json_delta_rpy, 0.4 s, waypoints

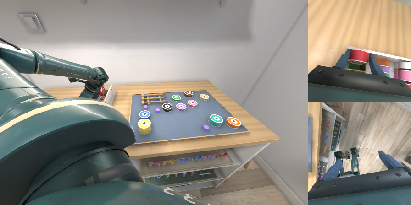R 379 -295 1107, 0 0 -100, 0 -100 0, 110. L 83 653 843, -55 38 -74, 57 82 0, 56. Base. Head 49 37. Camera 87 66 1185, 53 60 -60, 75 -66 0

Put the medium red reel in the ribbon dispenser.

{"right": {"position": {"x": -0.6, "y": 0.2, "z": 0.3}}, "left": {"position": {"x": 0.1, "y": 0.1, "z": -5.2}, "rotation": {"roll": 0.0, "pitch": -0.1, "yaw": 0.0}, "grip": 0.42}, "base": {"forward": -0.1, "left": -0.1, "turn_left": 0.0}}
